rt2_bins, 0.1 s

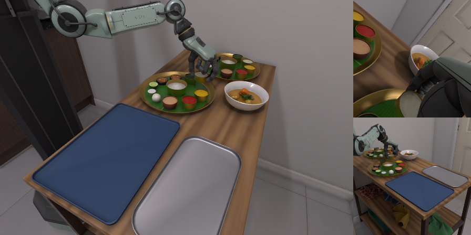R 510 458 75, 0 0 -100, 96 27 0, 49, tips 20 21 148, 31 88 150, 8 88 150, -14 52 67. Base. Camera 874 -172 456, -46 60 -65, 77 63 4

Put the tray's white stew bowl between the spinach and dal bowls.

0 128 128 120 128 128 128 179 128 128 128 128 128 128 128 128 128 128 128 128 128 128 128
